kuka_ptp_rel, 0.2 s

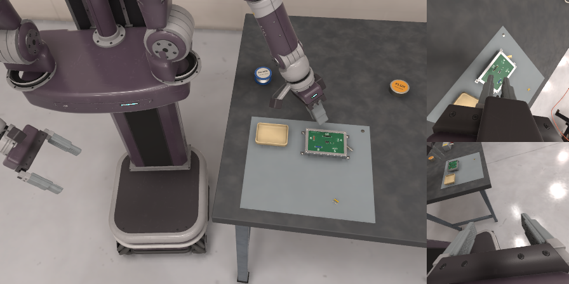R joints 9 5 37 127 85 49 14, 329 -61 184, 17 73 -66, 97 -23 0, 94. L joints 83 -6 70 94 126 9 -92, 138 558 98, 19 43 -88, 87 34 35, 20. Torso joints 718. Camera 809 336 999, -55 -6 -83, 0 100 -6

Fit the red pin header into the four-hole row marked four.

R: PTP_REL {A1 -0.05, A2 -0.01, A3 0.01, A4 0.00, A5 0.05, A6 -0.02, A7 0.00}
L: PTP_REL {A1 -4.76, A2 6.69, A3 -1.35, A4 -5.53, A5 -6.86, A6 -6.64, A7 -6.11}
